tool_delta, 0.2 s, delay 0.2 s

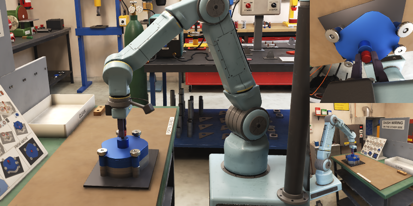R -114 427 1076, 0 100 0, 13 0 99, 21. Base. Camera 563, -1 30 95, 100 3 0

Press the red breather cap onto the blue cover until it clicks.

R500500508500500500480 B500500500
